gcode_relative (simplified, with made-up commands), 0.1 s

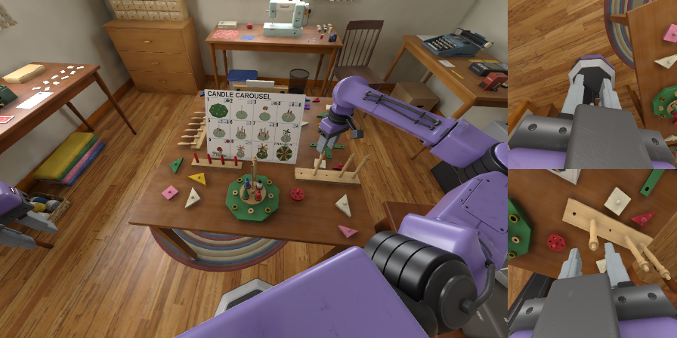R 452 -454 949, 0 0 -100, 12 -99 0, 38. L 402 329 1050, 0 0 -100, 50 -87 0, 27. Base. Camera 119 -29 1425, 56 -24 -79, -39 -92 0

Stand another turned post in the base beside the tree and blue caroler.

T1 G91 G1 X0.1 Y0.0 Z-6.1
